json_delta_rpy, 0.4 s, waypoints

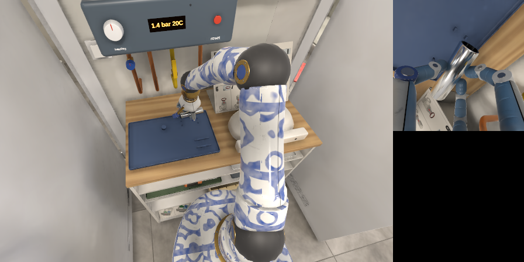R 607 91 82, 34 2 -94, 91 23 34, 26, tips 0 -28 146, 12 13 143, -13 13 143. Base. Camera 14 140 713, 60 -9 -80, -14 -99 0

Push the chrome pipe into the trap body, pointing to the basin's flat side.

{"arm": {"position": {"x": -20.2, "y": -68.7, "z": 62.5}, "rotation": {"roll": -14.0, "pitch": -6.4, "yaw": 25.0}, "grip": 0.08, "thumb": {"thumb_x": 0.0, "thumb_y": 12.0, "thumb_z": -4.0}, "index": {"index_x": -2.0, "index_y": -7.0, "index_z": -2.0}, "middle": {"middle_x": 2.1, "middle_y": -7.0, "middle_z": -1.0}}, "base": {"forward": 0.0, "left": -0.1, "turn_left": 0.0}}
